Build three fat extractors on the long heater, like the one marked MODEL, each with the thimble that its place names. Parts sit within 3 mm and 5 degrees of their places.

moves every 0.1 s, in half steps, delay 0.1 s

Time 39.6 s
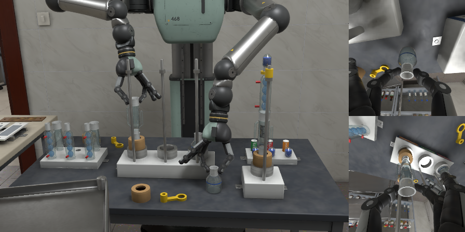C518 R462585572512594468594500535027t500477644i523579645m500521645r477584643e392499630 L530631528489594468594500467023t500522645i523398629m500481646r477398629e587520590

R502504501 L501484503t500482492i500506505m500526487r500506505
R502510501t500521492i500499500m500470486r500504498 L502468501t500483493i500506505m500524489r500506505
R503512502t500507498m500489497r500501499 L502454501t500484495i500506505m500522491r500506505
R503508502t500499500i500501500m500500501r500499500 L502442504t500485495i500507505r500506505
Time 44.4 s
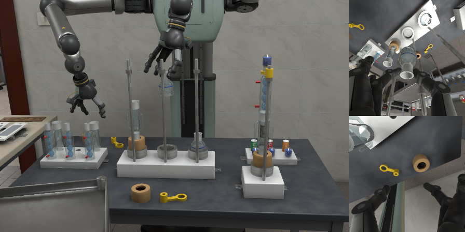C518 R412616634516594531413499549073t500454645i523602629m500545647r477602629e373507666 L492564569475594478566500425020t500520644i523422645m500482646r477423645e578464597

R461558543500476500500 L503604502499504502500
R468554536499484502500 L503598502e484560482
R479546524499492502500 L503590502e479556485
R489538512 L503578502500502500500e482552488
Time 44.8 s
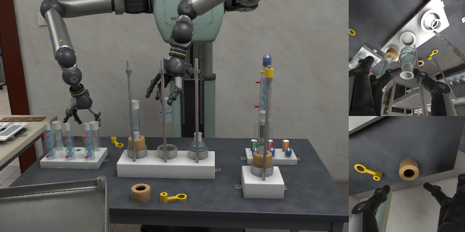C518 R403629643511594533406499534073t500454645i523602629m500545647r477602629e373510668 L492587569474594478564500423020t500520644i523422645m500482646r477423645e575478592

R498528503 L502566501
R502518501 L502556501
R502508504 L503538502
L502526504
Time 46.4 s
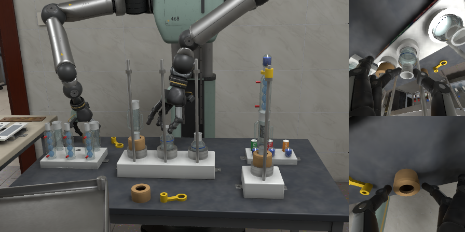C518 R402642644510594533406498534064t500458645i523602629m500540647r477602629e375515662 L492611569473594481563502423020t500520644i523422645m500482646r477423645e571496588

R501502503t500501500i500501500m500498500r500501500 L502528504t500498499m500503499
Rt500504500m500496500 L503512502t500501500m500499500
Rt500504500i500499500m500494500r500499500
Rt500513498i500497503m500481496r500497503 Lt500501500
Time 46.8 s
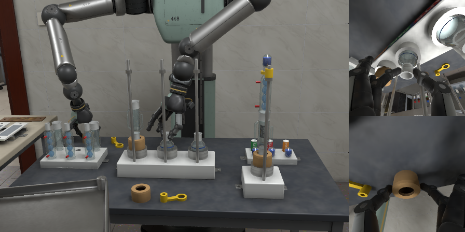C518 R402643644510594533406498534057t500461645i523602629m500536647r477603629e376516661 L492616569473594481563502423023t500521644i523422645m500481646r477423645e570501588

Rt500520496i500495504m500470491r500495504 Lt500501500m500499500
Rt500519496i500494505m500473492r500494505 Lt500504500i500498499m500497500r500498499
Rt500517497i500493505m500477494r500493505 Lt500508500i500491495m500492500r500491495
Rt500513498i500495503m500482496r500495504 Lt500507500i500486492r500486493
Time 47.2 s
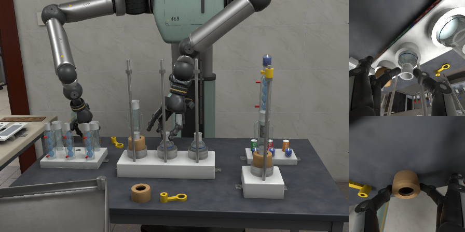C518 R402643644510594533406498534052t500463645i523594636m500533646r477594636e376516661 L492617569473594481563502423027t500524644i523422645m500479647r477422644e570501588

Rt500510498i500497502m500485497 Lt500504500i500486492r500482489
Rt500509499i500494503m500488498r500496503 Li500488492m500498500r500486491
R502492501t500507499i500493504m500490498r500497502 L502492501i500490493r500490492
R502482501i500495503r500499500 L502482501i500491493r500494495
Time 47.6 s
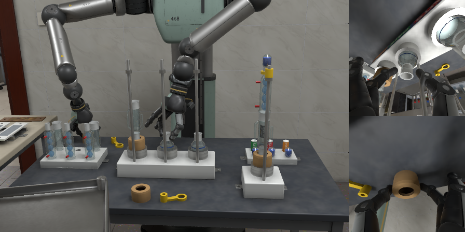C518 R402643644510594533406498534053t500463645i523587641m500534646r477589640e376516661 L492616569473594481563502423038t500529644i523405635m500472647r477403634e570501588

R507468500i500495502 L504468505r500496497
R516452499500502500500 L507456507
R531440490500508500500i500496502m500488498 L520454516500504500500t500504500m500496500r500499499
R553434483500516500500i500497502 L540466530500512500500t500508500i500499499m500493500
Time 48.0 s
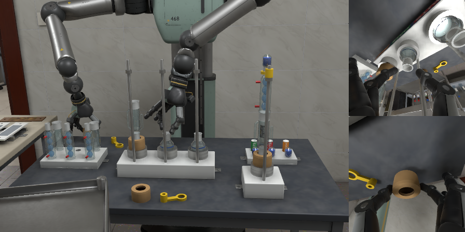C518 R404635643511594532406499535054t500462645i523581643m500534646r477585643e375514665 L493609570473594481563502422039t500529644i523398630m500472647r477397629e572497588

R566434477500524500500r500504497 L555478540500520500500t500511500m500490500
R572442476502530501500i500498501 L562490545500528500500t500512500m500489500
R569450477503534499500 L561496546501534498500t500510500m500491500r500497498
R561460478501536498500 L556498543501536498500m500494500e562506508
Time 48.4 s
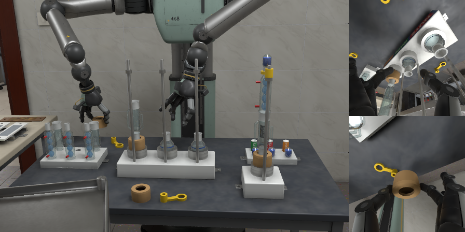C518 R418622638516594530415498553054t500462645i523578645m500534646r477584643e374510666 L504605578470594485549502413060t500540645i523398629m500461647r477401632e584492589

R555464480498538499500 L556502543499538497500r500496497e564514510
R554466481500536500500 L556502543498538499500r500498498e569518513
R552464480500536500500 L555500540500538500500e565514515
R552464477500536500500 L556500538501536498500e556512517
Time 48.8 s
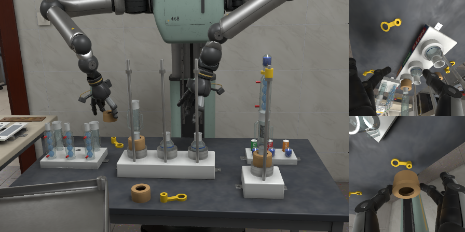C518 R430614633524594524433498574054t500462645i523578645m500534646r477584643e374509665 L516606588469595494522501403069t500544645i523398629m500457647r477398630e598493592

R551466474500536500500 L558500535499536497500r500498498e561512520
R550466473498538499500 L561498532498538499500r500497497e559508523
R546464471498536499500 L562496526500538500500e561506527
R546464468501536498500 L565494522500538500500e559512531
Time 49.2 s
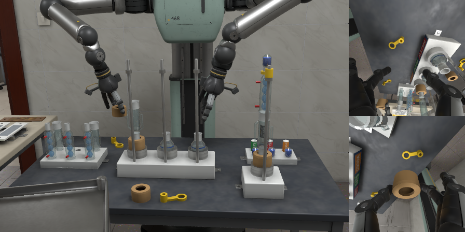C518 R441607627529594516456499590054t500462645i523578645m500534646r477584643e374508664 L528606595469595502495500400069t500544645i523398629m500457647r477400631e612495596

R546464468501536498500 L566494516498536499500e556504531
R544466467500536500500 L566492509498536499500e551506532
R543466466500536500500 L567490502499536497500e545506530
R542464463498536499500 L565490496499536497500
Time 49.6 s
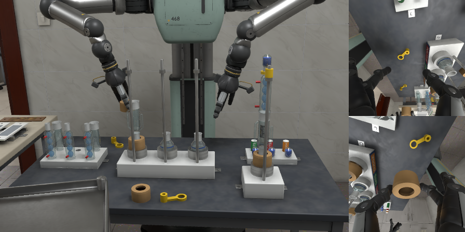C518 R451600619533594507482499598054t500462645i523578645m500534646r477584643e375507660 L542604598471595510467500405069t500544645i523398629m500457647r477400631e625497604

R542464463498536499500 L566488489498534499500
R540466462500536500500 L566486485500528500500
R539466461500536500500 L561486481500522500500
R539466461500536500500 L550488481500514500500e523502520
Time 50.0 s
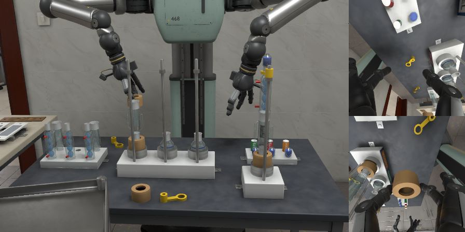C518 R459592610533594498509499600054t500462645i523578645m500534646r477584643e377505654 L557602595475595516446500416069t500544645i523398629m500457647r477400631e633495610

R537464460500538500500 L538490483e516508516
R535466459500538500500 L524494490499502497500e510502507
R537466457498536499500 L513496495e502500501
R534468458498536499500 L504496498500500500500
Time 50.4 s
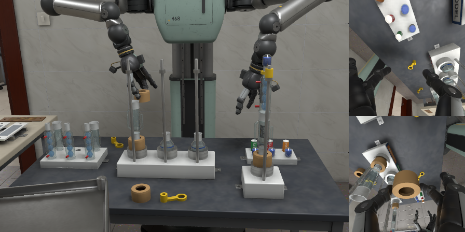C518 R468585600531594489536499593054t500462645i523578645m500534646r477584643e382503645 L564600592476596517442500418069t500544645i523398629m500457647r477400631e637495614

R535470456500536500500
R536470454499536502500e542478442 L499498502
R537474453499536502500e544476443 L501500503
R537480453500536500500
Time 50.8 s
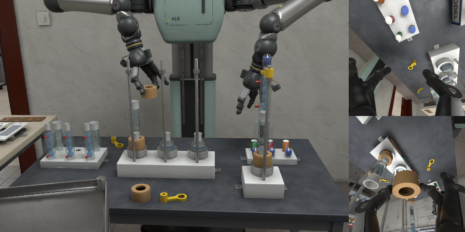C518 R475579590527594480560500580054t500462645i523578645m500534646r477584643e389500634 L564600592476595517442500418069t500544645i523398629m500457647r477400631e637495614

R538490451500536500500
R540498452500536500500
R539516454498534499500
R535536456498532499500
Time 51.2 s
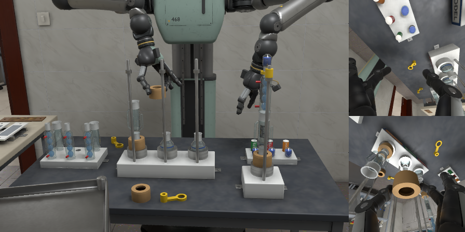C518 R484578578520594474579500561054t500462645i523578645m500534646r477584643e400497622 L564600592476595517442500418069t500544645i523398629m500457647r477400631e638496615

R528556463500528500500
R522574471500524500500
R514580483497518501500
R507578493497512501500e522546489
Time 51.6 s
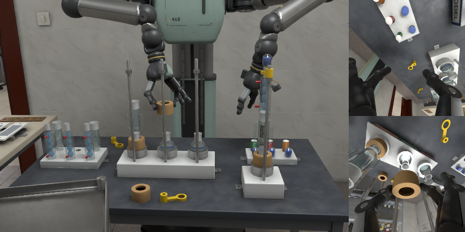C518 R489592570514594470590500544054t500462645i523578645m500534646r477584643e411504614 L564600592476595517442500418069t500544645i523398629m500457647r477400631e637496615

R500572500e512540496
R499560502e504536501
R499548502498500499500e503532502
R499534502e502518501
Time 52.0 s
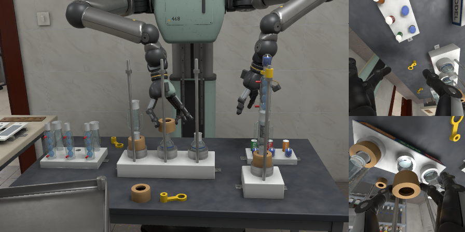C518 R490606570513594469591501541054t500462645i523578645m500534646r477584643e414513612 L564600592476595517442500418069t500544645i523398629m500457647r477400631e637495614

R498524503e502512501
R499516502e502512501
R499510502
R499504502
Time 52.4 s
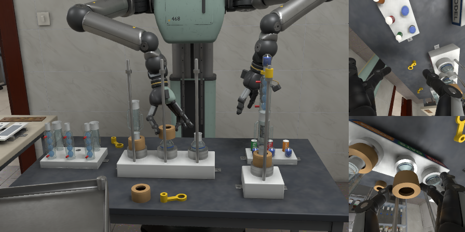C518 R490612569513594468591501540054t500462645i523578645m500534646r477584643e414516612 L564600592476595517442500418069t500544645i523398629m500457647r477400631e637495614

R498502503
hold
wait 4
R498500503 L496498502
hold
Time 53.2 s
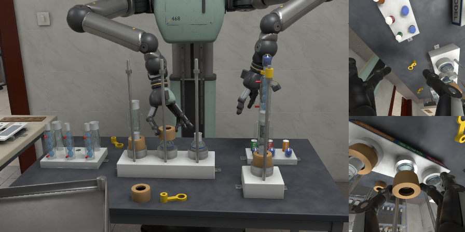C518 R490612569513594468591501541054t500462645i523578645m500534646r477584643e414517613 L564600592476595517442500418069t500544645i523398629m500457647r477400631e637495614

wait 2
R499498502 Lt500502501m500498500
Lt500510503m500491502
Lt500517503m500480502
Lt500525500m500474500
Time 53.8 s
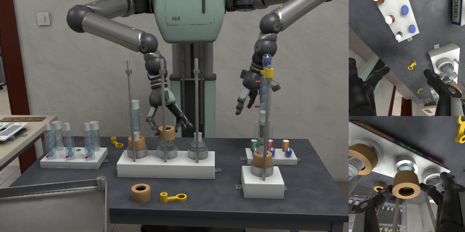C518 R490612570513594468591501541054t500462645i523578645m500534646r477584643e414517613 L564600592476595517442500418080t500550646i523398629m500452648r477400631e637495614

Lt500523498m500478498
Lt500515498
hold
Lt500503499
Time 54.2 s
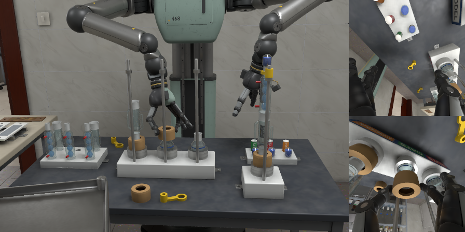C518 R490612570513594468591501541054t500462645i523578645m500534646r477584643e414517613 L564600592476595517442500418126t500574646i523398629m500427647r477400631e637495614

hold
R499502502501500498500 Lt500498500m500503500r500498498
R500512500 Lt500494500m500507500
R498518499 Lt500491500m500510500
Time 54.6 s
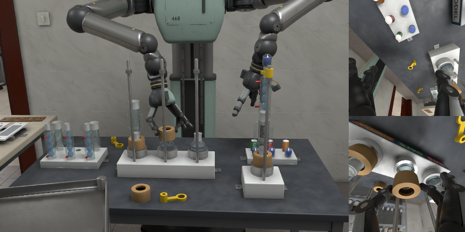C518 R490613569514594469591500540054t500462645i523578645m500534646r477584643e414517613 L564600592476595517442500418126t500573646i523398629m500428647r477400632e637495614

R498518499 Lt500490499m500510499r500497497
R499520502 Lt500491499m500510499
R501532503 Lt500492499m500510499
R499530502t500504499m500494499r500503498 Lt500494500m500510500
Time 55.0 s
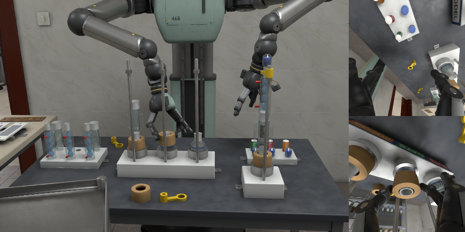C518 R490618569514594469591500541054t500462645i523578645m500534646r477584643e415520613 L564600592476595517442500418102t500562645i523398629m500442646r477401632e637495614

R499518502t500499500m500499500r500501500 Lt500494500m500511500
Rm500501500 Lt500493500m500511499
Lt500492500m500512494
Rt500499500m500501500 Lt500491499m500511489
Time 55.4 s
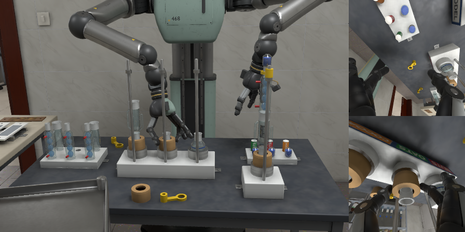C518 R490622569514594469591500541057t500461645i523578645m500535647r477584643e415523613 L564600592476595517442500418082t500555645i523398629m500455646r477401632e637495614

R499500502i500502499m500502500 Lt500491499m500511486
Rt500495500i500506497m500506500r500504497 Lt500491496m500510490
Rt500492500i500514492m500509500r500511493 Lt500491493m500509495
Rt500493500i500514492r500511493 Lt500491490m500503499
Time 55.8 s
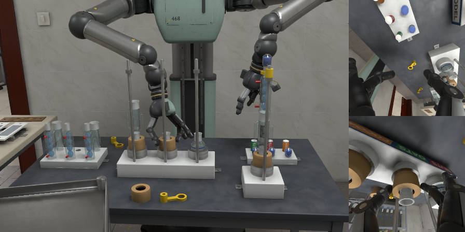C518 R490622569514594469591500541063t500459645i523582643m500539647r477586642e415523613 L564600592476595517442500418057t500545643i523398629m500470631r477401632e637495614

Rt500496500i500513491r500511492 Lt500491487m500503499
Ri500511491r500507494 Lt500491490m500502500
Ri500509493r500504497 Lt500491494
Rr500504497 Lt500498502m500504499r500497497
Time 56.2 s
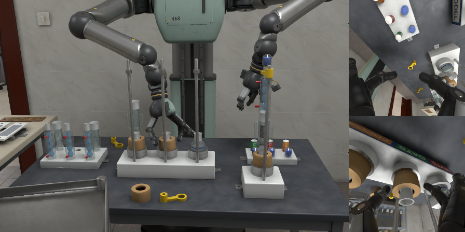C518 R490622569514594469591500541073t500454645i523598633m500545647r477596635e415523613 L564600592476595517442500418041t500532629i523398629m500474631r477401632e637495614

Ri500503498 Lt500497503i500504504m500513495r500499499
Rr500504496 Lt500503500i500499500m500499500r500496497
R498494503r500504496 L502500504t500499498m500496501
R498484503r500503497 L509504504t500497498i500499499m500494502
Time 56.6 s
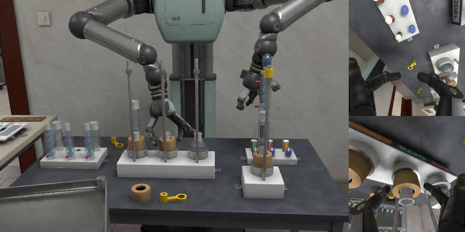C518 R490622569514594469591500541073t500454645i523603629m500545647r477600632e415523613 L564600592476595517442500418034t500530630i523398630m500479629r477400632e637495614

R499468502 L520510506500502500500i500499499
R501446503 L534518506498504499500
R498424503500498500500t500503500m500497500e491454496 L549526509498506499500
R494406505502494501500t500507500m500493500e487442498 L564532512500512500500e527528531
